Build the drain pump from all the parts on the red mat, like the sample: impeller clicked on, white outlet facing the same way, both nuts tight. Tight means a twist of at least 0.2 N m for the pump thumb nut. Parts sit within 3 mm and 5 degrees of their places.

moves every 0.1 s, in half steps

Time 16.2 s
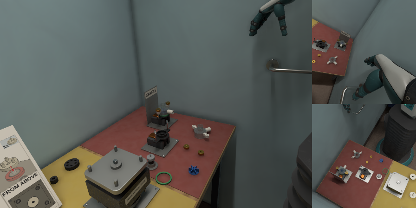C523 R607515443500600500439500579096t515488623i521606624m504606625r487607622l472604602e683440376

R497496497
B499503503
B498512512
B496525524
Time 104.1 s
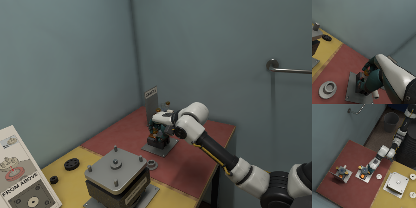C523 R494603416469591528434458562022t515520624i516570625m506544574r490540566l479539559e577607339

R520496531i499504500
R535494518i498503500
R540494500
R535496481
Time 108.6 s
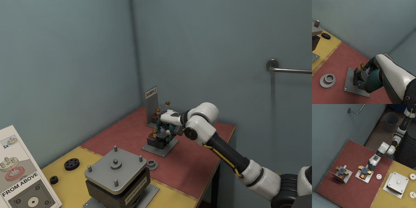C523 R501603414469591529435458563022t515520624i515570625m506543574r490540566l479539559e581609337

R460500509i501503500
R473500527i500506501
R495496537
R514496534i499504501
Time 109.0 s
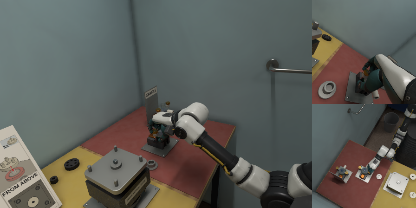C523 R494604417469591528434458562023t515520624i517572625m506544574r490540566l479539559e577606340

R531494522i498503501
R538496507
R534496486i499497500
R524496470i500495499
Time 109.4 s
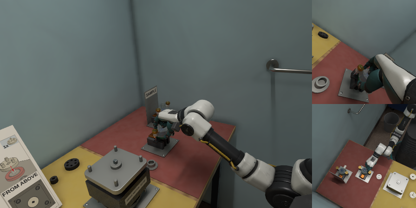C523 R501603420469591529434458562026t515520624i514578626m506544574r490540566l479539559e584607343

R505496460i500494499
R489496460i501493499
R469496469i502493499
R455500483i501497500
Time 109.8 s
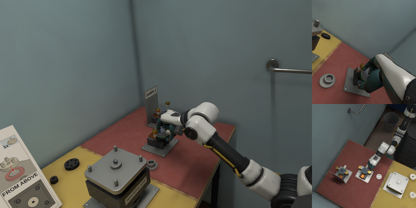C523 R501603414469591529435457563022t515520624i515570625m506543574r490540566l479539559e581609337

R460500509
R473500527i500503501
R496496535i500504501
R514496534i499506501
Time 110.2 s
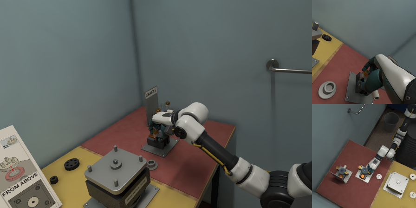C523 R494604417469591528434458562021t515520624i516569625m506544574r490540566l479539559e577606340

R531494522i499506501
R541496510i498503500
R542496494
R537496489i499496499
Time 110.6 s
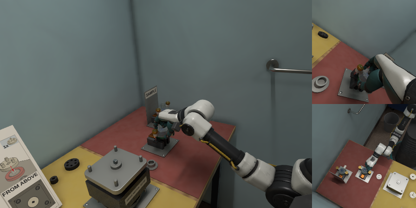C523 R501604420469591529434458562025t515520624i515577626m506544574r490540566l479539559e584607344

R521494490i500497499
hold
hold
hold
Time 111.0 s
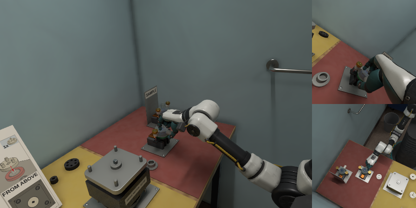C523 R504603419469591529434458562024t515520624i515574625m506544574r490540566l479539559e587608344

hold
R492494514490500487500t500503500i501498500
R479490527479500476500t500511498i501490499m500500498r500500498l500500499
R463486528473500470500t500504500i501497500m501500500r499500500l500499500
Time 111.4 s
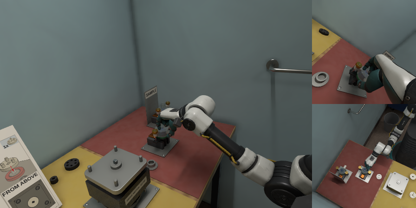C523 R502603422476595522431467565020t515523624i516571625m506544574r490540566l479539559e581604349

R458490514472500469500t501512498i501489498m500500498r500500498l500500498
R456488496470500470500t499495501i499504501m500500501r500500501l500500501
R459486485474496472500t500495501
R476490485484476482500t499492501m500500502
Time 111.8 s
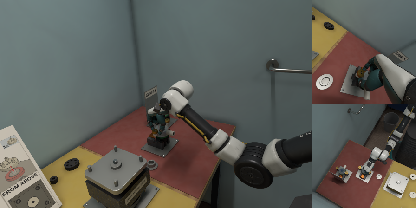C523 R495602422497600503427496568016t515525624i515569625m506543573r490540565l479539559e563593355

R491492492494452492500
R504496499499438499500
R503496500501438501500
R500496497501458501500
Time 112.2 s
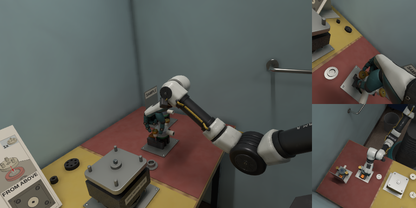C523 R494602422501600500407500537021t515522624i515572626m506543574r490540566l479539560e565588362

hold
hold
hold
R501496499
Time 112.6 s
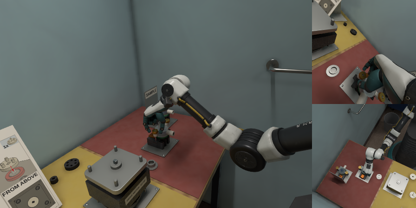C523 R493602421500600500405500530021t515522624i515572626m506543574r490540566l479539560e565588364

hold
Rt500505500i500494500
hold
Rt500505500i500494500
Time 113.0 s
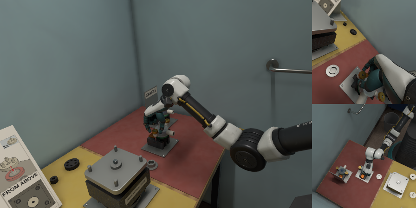C523 R494602421500600500405500530016t515525624i515568626m506543574r490540566l479539560e565588364

Rt500504500i500494500
Rt500504500i500494500
Rt500504500i501494500
Rt500504499i501494498
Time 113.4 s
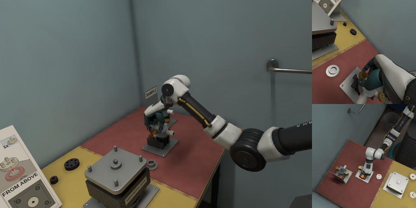C523 R493601421500600500405500530011t515528625i515563626m506543574r490540566l479539560e565588364

Rt501512496i502486495m500500497r500500498l500500498
Rt502521493i503479491r500500497
Rt503522492i504478491m500500497l501500497
R503496497500504500500t503522492i504478491m500500497r500500497l501501497
R503496497500524500500m500500497r500500497
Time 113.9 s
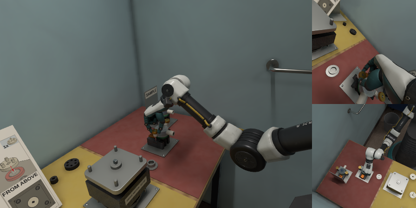C523 R494602421500600500405500532008t515530624i516562625m506544570r490540562l479540556e566588364

R500496497500544500500t503522493m500500497l500500498
R500496497500556500500m500500497r500500497l500500498
R500496497500560500500
R501496499501560499500m500500497r500501497l500501498
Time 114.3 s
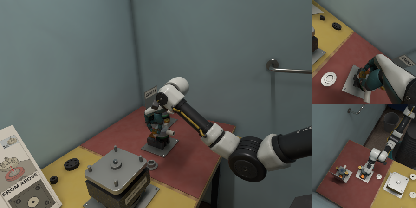C523 R493602421500600500424500565009t513530624i516562625m507544567r490540559l479540554e562590357

R503496497501560499500
R503496497501562499500t506522493m500500497r500501498l500501498
R501496496500558500500
R501496496501538499500
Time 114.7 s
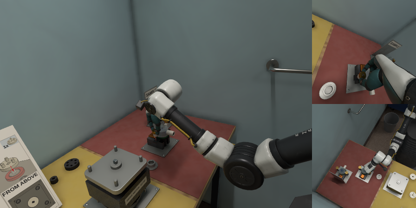C523 R493602421500600500456500590008t512530624i516562625m507544564r491541557l478541552e556590351

Rt507522493m500501498r499501499l500501499
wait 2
Rt504511497i501489497
Rt499500500i500499500m500499501r501499500l500499500
Rt500498500i500502500
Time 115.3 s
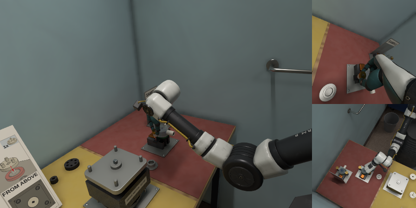C523 R493602421500600500458500591010t512529624i516563626m507545563r490542556l478542551e555589349

Rt500496500i500504500
R501496499t502493500i500507499m500500503r500499502l500500501
Rt502494500i499507499m500500506r499501505l501498503
Rt502496501i499505500m500500506r499499506l501498505
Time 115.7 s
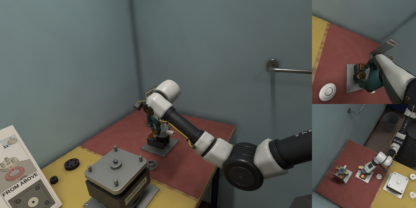C523 R494601421500600500458500591019t513523624i516570625m507544566r491540558l478541552e555589350

Rt502499500i499502500m500500506r500500504l501499503
Rm499500505r500500502l500500502
Ri500499500r500500502l500500502
hold
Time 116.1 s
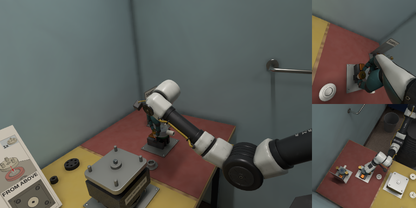C523 R494602421501600500458500591021t515522624i515572625m506543573r490540563l478539557e555589350

Rm500500502r500500502
Rr500500502l500500502
R500496497500494500500r500500502
R500496497500470500500
R501498499500440500500l501500501
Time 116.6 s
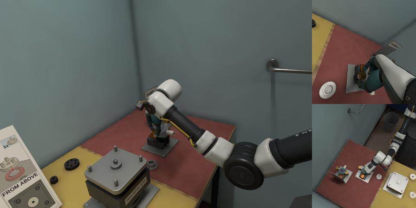C523 R493602421501600500447500585021t515522624i515572625m506543574r490540566l478539559e556590351

R504496499500424500500
R503496497499420501500
R500494497499420501500
R500494497499422501500
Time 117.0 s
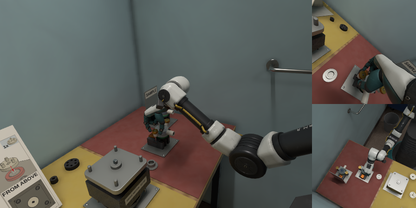C523 R494602421501600500410501544021t515522624i515572625m506543574r490540566l479539559e563590359

R500494497501450501500
R500496497500480503500
R501496496499496501500
hold
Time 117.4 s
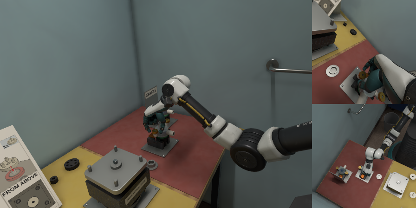C523 R494602421500600500405500530021t515522624i515572625m506543574r490540566l479539559e566588364

hold
Rt500504500i500495500
hold
Ri500495500
Rt500503500i500495500
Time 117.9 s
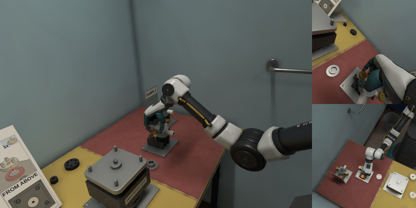C523 R494602421500600500405500530015t515525624i515568625m506543574r490540566l479539559e566588364

R500496497t500503500i500495500
Rt500503500i500495500
Rt500503500i500499500
Rt501503499i501494498
Rt501512497i502486496m500500497r500500498l500500498
Rt502520494i503478492r500500497
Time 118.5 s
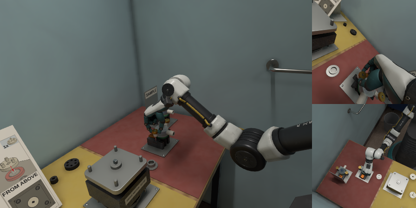C523 R494602421500600500405500530010t515528624i515564625m506543574r490540566l479539559e566588364

R500496497501512499500t502521493i503478492m500500497l501500497
R500496497501534499500t503522493i504478492m500500497r500500497
R503496497500554500500m500500497r500500497l501501498
R503496497500560500500m500500497l500500498
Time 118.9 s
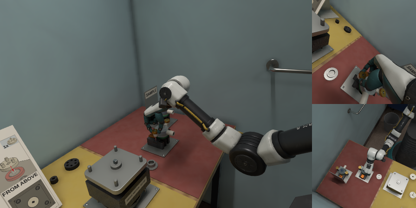C523 R493602421500600500412500548009t512529624i516562625m506544570r490540562l479539556e564589360

R501496499500562500500t507522493m500500497r500500497l500500498
R501496499501560499500
R501496499501560499500t508522493m500500497r500501497l500501498
R501496496501560499500
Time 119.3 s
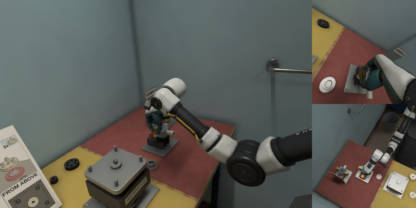C523 R494602422500600500435500576008t511530624i517562625m506544567r490540560l479540554e558590353

R500496494501548499500t510521493m500500497r500501498l500501498
R500496494501526499500
Rt512521493m500501498r499501498
Rl500501499
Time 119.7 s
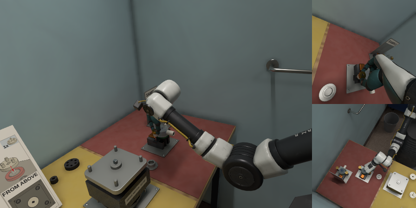C523 R494602422500600500458500591008t510531623i517562625m506544564r490541557l479541552e555589350

R501496496500500500500
Rt509516495i501484494
Rt503506499i500494499
Rt500499500i500501500r500500501l500499501
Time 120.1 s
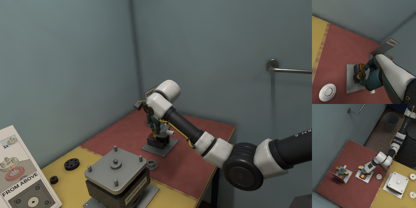C523 R494602422500600500458500591009t510530624i516562625m506545563r490542556l478542551e555589350

Rt500497500i501503500
Rt500495500i500504500
Rt502492500i499508499m500499505r500498503l500500502
Rt503494501m500500506r500499506l500500503
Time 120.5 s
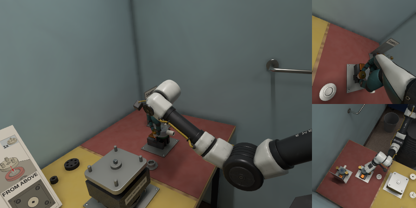C523 R494602421500600500458500591016t510525624i517567626m506544564r490541558l478541552e555589350

Rt504497501i499504500m500500506l501499503
Ri499501500m500500506r500500504l502497504
Rm500499505l501498503
Rt501500500r500500502l501499503
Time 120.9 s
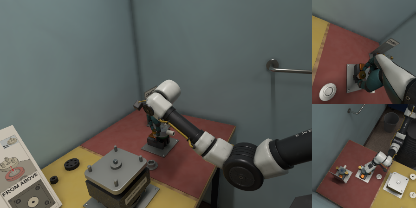C523 R494602421500600500458500591021t514522625i515572625m506544572r490540564l479538557e555589350

Rm500500502r500500502
Rr500500502
Rl500501501
R500496497500484500500
R500496497500454500500
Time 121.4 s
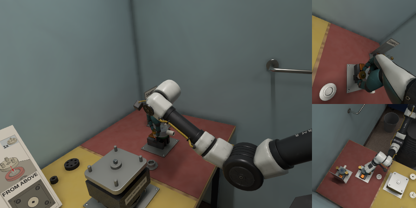C523 R493602421500600500455500589021t515522625i515572625m506544574r490540566l479539559e555590350

R501496499500430500500
R503496500500420500500
R501496499500420500500
R500496497499418501500
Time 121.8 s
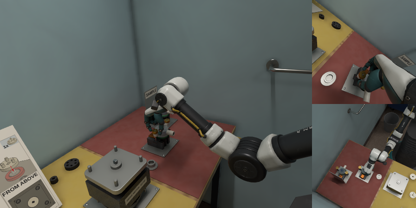C523 R494602422501600500417501556021t515522625i515572625m506544574r490540566l479539559e562590358

R500494497499436501500
R500494497500466503500
hold
R501496496500498500500
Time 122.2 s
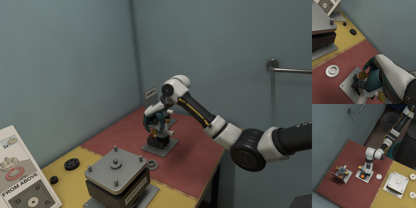C523 R493602421500600500405500530021t515522625i515572625m506544574r490540566l479539559e566588364

hold
hold
Rt501506500i500496500
hold
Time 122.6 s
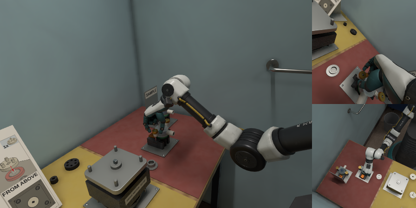C523 R494602421500600500405500530018t515524625i515570625m506544574r490540566l479539559e566588364

hold
Rt500505500i500496500
Rt500505500i500496500
Ri500496500
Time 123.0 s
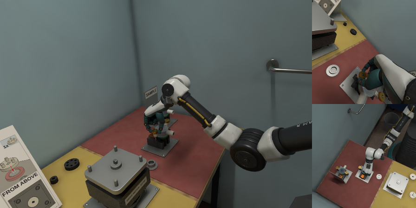C523 R494602421500600500405500530011t515529625i516566625m506544574r490540566l479539559e566588364

Rt500499499i500496500
Rt500502499i499500500
Rt501511497i501492498m500500499r500500499l500500499
Rt501520494i502484494m500500497r500500497l500500497
R500496497500504500500t502525491i503479492
R500496497500524500500t502524492m500500497r500500497
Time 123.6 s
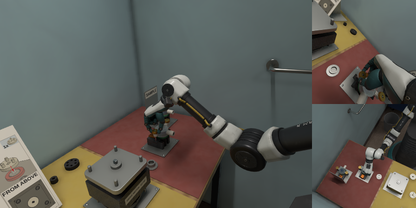C523 R494602421500600500405500530008t515531624i515563625m506544572r490540564l479539557e565588364

R500496497500544500500m500500497r500500497l501501498
R500496497501558501500t504524492m500500497l501501498
R500496500503560500500m500500497r500500497l501501498
R500496500501562499500t508524492m500500497r500501497l500500498
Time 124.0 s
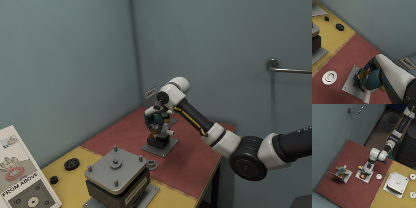C523 R493602421500600500421500561008t510531624i515563625m507544568r490540561l479540555e562590357

R501496501500562500500
R503496500500560500500t510524492i503481493m500500497r500501497l500500498
R503494500501556499500
R501494499501538499500t512524492m500500497r500501498l500501498
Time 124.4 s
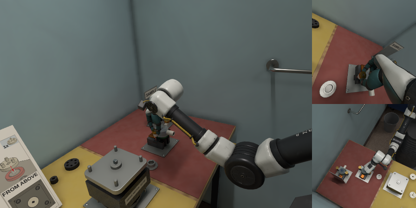C523 R494602422500600500452500588008t510531624i515563625m507544565r490541557l479540552e556590351

R499496496
hold
Rt512524492i503483494m500501499r500502499
R497496494500500500500
hold
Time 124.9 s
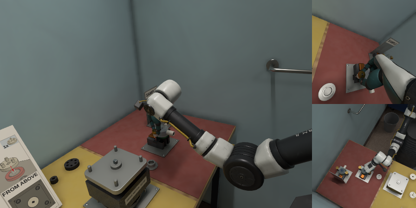C523 R494602422500600500459500591008t511531624i516562625m507545563r490543556l478541551e555589350

hold
hold
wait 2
Rt512524491l500501500
hold
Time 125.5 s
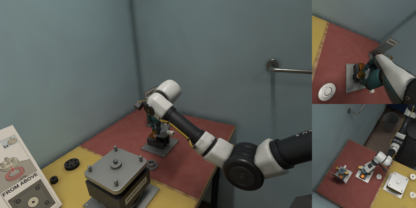C523 R494602422500600500459500591008t512531624i516563625m507545563r490543556l478542551e555590350

hold
Rt513524491
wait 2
Rt508514496i501490497
Rt500501500i500499500
Rt500498500i500502500
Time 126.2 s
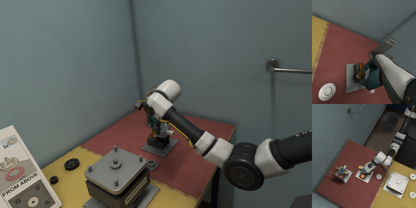C523 R494602422500600500459500591010t511530624i516564625m507545563r490543556l478542551e555589350

R496496496t500496500i500504500
Rt502492500i500507500m500499502r500499502l500499501
Rt504492499i500508500m500499506r500498504l501498503
Rt503495500i499504501m500500507r500496505l501498506
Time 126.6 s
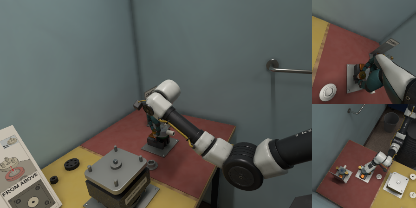C523 R493602421500600500458500591021t513522624i516571625m507544566r490542558l478541553e555589350

Rt502499500m500500506r500498506l500499503
R500496497500490500500m499500506l500500502
R500496497500468500500t501501500m499500502r500501503l500500502
R500496497500448500500m500500502r500500502
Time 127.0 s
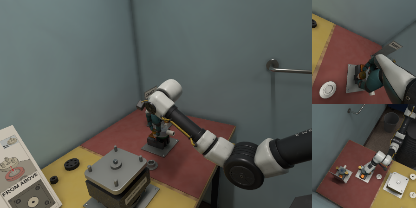C523 R493602421500600500446500584021t515522624i515572626m506544572r490540564l478540557e556590351

R503496497500440500500m500500502r500500502
R503496497500450500500m500500502r500500502l500500502
R500496497500472500500m500500502
hold
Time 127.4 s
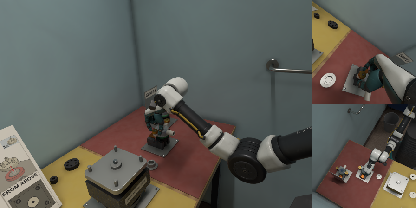C523 R494602421501600500425500566021t515522624i515572626m506544574r490540566l478540559e561590356

Rl501499501
hold
Rt500504500i500493499
hold
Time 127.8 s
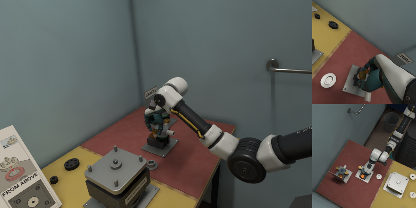C523 R493602421500600500425500566018t515524624i515569626m506544574r490540566l479539560e561590356

Rt500504500i500493499
Rt500504500i500495500
Rt500504500
Rt500504500i500501500
Rt500503499i501495499
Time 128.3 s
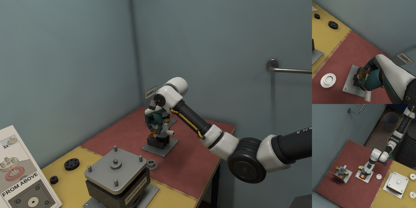C523 R493602421500600500425500566012t515528625i515565626m506544574r490540566l479539560e561590356

Rt502515496i503484495m500500498r500500498l500500498
Rt503525491i505473489m500500497r500500497
Rt503529489i505471487m500500497l501500497
R503496497501502501500t504530488i506471487m500500497r500500497
R503496497501522501500m500500497r500500497l501501497
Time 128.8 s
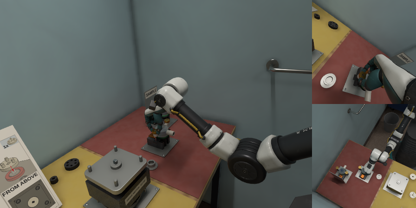C523 R493602421500600500426500567008t514530624i515562625m507544571r491540562l479539556e561590356

R501496499500544500500m500500497
R500496497500558500500m500500497r499500497l500500498
R501496499500558500500m500500497r499500497l500500498
R504496499501540499500
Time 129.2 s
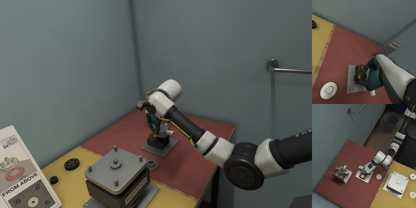C523 R493602421499600500454500589008t512530624i515561625m507544567r490540559l479540554e556590351

Rt510529488m500500497r500501498l500501498
hold
hold
Rt504516495i503484494
